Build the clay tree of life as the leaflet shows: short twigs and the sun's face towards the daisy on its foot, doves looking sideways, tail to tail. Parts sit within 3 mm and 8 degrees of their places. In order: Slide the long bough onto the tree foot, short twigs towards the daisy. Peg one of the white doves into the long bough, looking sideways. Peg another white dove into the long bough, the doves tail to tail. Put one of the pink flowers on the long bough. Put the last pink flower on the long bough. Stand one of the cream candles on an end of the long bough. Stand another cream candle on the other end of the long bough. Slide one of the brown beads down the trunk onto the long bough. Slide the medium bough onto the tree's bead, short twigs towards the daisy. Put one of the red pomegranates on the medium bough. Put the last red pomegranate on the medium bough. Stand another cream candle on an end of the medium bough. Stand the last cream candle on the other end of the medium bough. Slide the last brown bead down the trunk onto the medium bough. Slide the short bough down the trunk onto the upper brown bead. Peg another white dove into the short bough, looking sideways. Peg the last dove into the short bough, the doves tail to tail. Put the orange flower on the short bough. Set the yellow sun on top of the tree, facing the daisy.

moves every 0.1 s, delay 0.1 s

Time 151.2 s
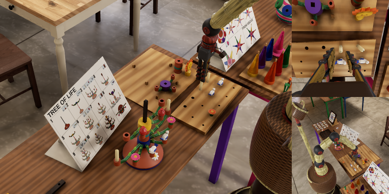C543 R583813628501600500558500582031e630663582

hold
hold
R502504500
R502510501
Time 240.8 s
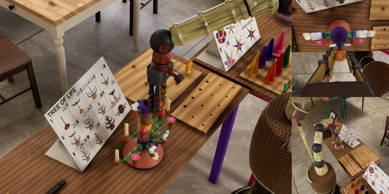C543 R521758522501600501560498580033e618652532

R502500500
hold
hold
R501499500500500499514
hold
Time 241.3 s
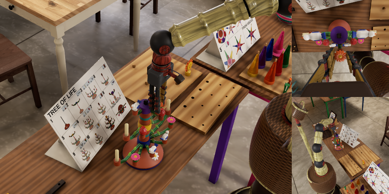C543 R521759522501600501560498580033e618652532

hold
hold
hold
hold
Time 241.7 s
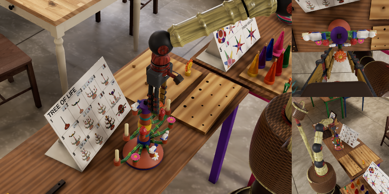C543 R521759522502600501560498580045e617653532

R502494500
R502488500
R502477500
R501466500
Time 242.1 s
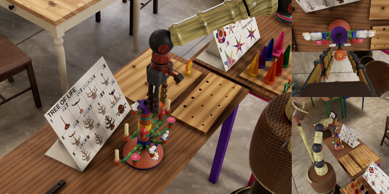C543 R521757522502600501560498580047e618652532

R504465504500499500484
R509476511500496500500
R515493521500492500500
R521506532500489501500
